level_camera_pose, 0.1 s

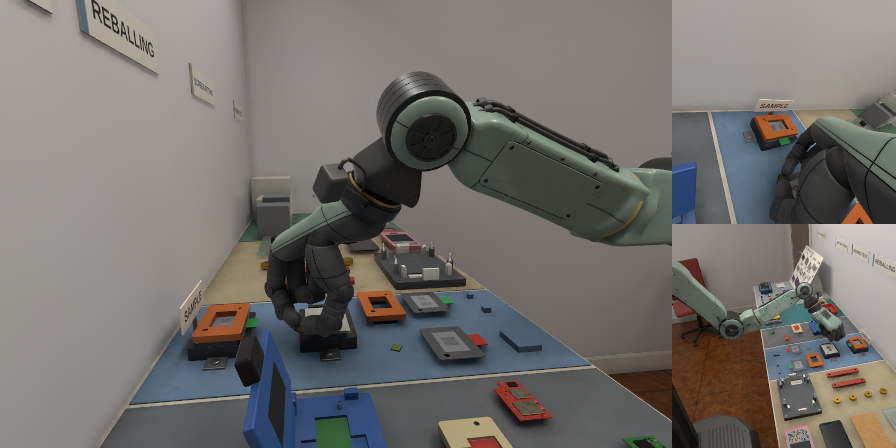R -40 202 377, -6 100 -8, -71 1 70, 0, tips 22 42 128, 25 70 130, 8 52 80, -14 51 71. Base. Camera 234, 0 20 98, 100 2 0
R490550344494600492429501570000t500500500i500500500m500500500r500500500 B500500500

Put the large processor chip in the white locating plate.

R491551346494600494441501581000t500502499i500497499
